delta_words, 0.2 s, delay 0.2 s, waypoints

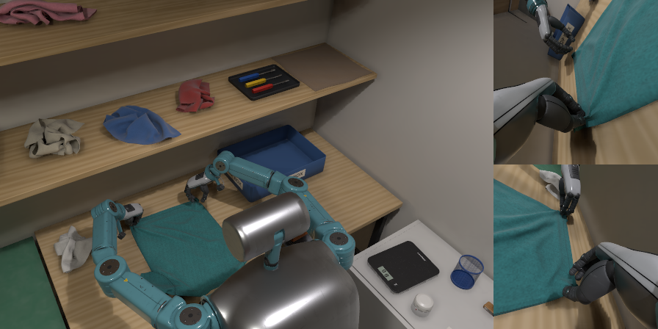R -145 1260 1254, 1 100 1, -99 1 13, 24, tips 15 27 124, 21 66 126, 4 67 126. L -379 1283 1141, -16 96 25, -66 9 -75, 0, tips 14 -39 124, 21 -50 125, 6 -50 125. Base. Camera 1311, 3 65 76, 100 -4 0

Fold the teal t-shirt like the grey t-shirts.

R left 10 up 20 near 50 ccw 5 open 4t500498500i500502500m500502500 L away 1t505465481i498523488m499511494 B500500500
